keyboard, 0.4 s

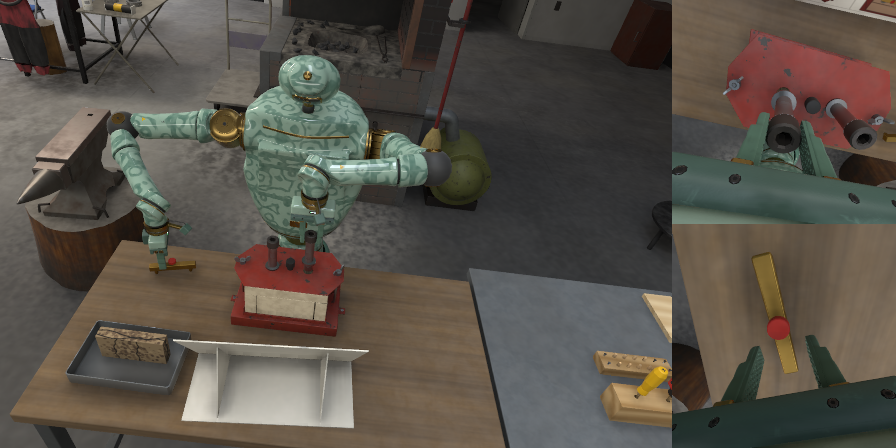R -431 1047 1041, 0 100 0, 21 0 -98, 48. L 18 823 938, 0 100 0, -100 0 4, 33. Base. Camera 1108, 7 63 77, 99 -10 0

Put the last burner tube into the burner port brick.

R> f10 L> d1 f8 x10
